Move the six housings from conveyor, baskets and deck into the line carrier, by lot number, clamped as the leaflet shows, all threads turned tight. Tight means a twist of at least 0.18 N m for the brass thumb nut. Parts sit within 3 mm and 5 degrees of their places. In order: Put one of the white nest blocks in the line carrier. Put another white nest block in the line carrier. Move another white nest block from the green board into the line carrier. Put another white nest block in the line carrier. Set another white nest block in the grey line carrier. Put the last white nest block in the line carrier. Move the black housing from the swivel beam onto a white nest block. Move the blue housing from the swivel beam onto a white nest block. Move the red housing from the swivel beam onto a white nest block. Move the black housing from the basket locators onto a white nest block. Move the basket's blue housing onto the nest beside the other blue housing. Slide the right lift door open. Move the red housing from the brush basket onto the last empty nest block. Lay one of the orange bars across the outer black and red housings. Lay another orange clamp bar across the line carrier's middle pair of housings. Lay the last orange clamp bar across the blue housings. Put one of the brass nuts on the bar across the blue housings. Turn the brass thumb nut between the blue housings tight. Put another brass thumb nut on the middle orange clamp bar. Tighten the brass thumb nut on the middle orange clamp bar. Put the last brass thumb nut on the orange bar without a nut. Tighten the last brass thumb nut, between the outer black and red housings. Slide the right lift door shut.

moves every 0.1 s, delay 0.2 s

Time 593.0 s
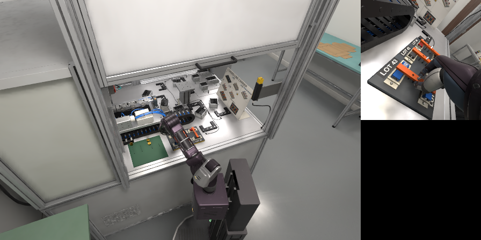C543 R491799517498600507594500535003t513529604i513550605m506538553r491535547l482535543e488705463

Rt500501500i500499500r500501500
Rt500498500i500502500r500499500
Rt500497500i500503500r500499500
hold
hold
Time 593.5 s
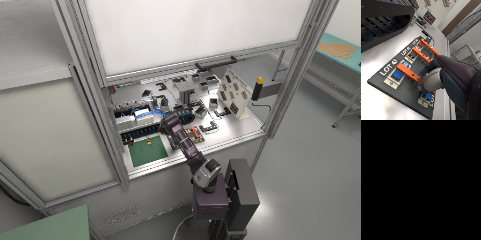C543 R491799517498600507594500535005t513527604i513552605m506538553r491535547l482535543e488705463

R501496501499499500500t500498500m500500502r500500502l500499501
R502487504497496502500i500501500m500500505r500499503l501497503
R503476505497495504500t500498500i500502500m500498507r500501504l500499503e523483503
R504465500499497503500m500499506r500499505l501498503
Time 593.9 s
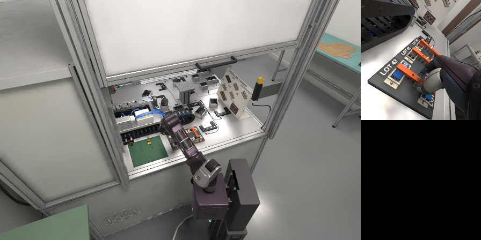C543 R491798517497600506593500536008t513525604i513554605m506538553r491534548l482535543e490703464

R502463496502500500500m500500503l500500504e506479483
R498469493503503497500m500500502r500499504e493488480
R496480494503505496500m500500502r500500502
R497491497l500500501
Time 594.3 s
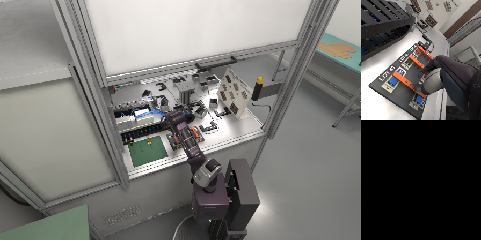C543 R492785518494600506592503539010t513523604i513556605m506537560r492533553l482533548e494695458

Rr500500501
Rm499500501l501500501
hold
Rt500493500i500506500
